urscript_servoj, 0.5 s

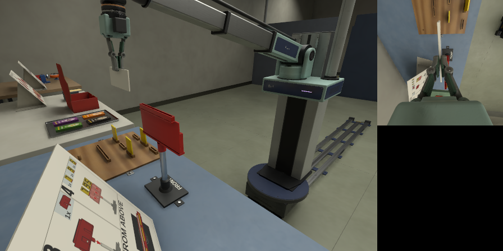R joints 4 104 283 284 0 -99 85, 1065 -77 362, 9 0 -100, -100 0 -9, 3. Torso joints 658. Camera 1286 540 419, -57 -72 -39, -78 63 -3
servoj([0.0778, 1.8144, 0.283, 0.284, 0.0073, -1.7231, 1.4922])
rq_move(247)
set_torso([0.658])

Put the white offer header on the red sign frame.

servoj([-0.0803, 1.8051, 0.287, 0.288, 0.0030, -1.7943, 1.6410])
rq_move(255)
